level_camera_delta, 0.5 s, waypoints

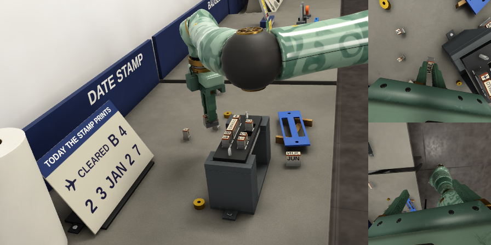R 552 171 1123, 1 100 0, 98 -1 -21, 110. L 5 420 820, 0 100 0, 34 0 -94, 13. Base. Camera 535, -7 47 88, 99 14 0

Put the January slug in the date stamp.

R500500500 L545427410500438499494 B500500500
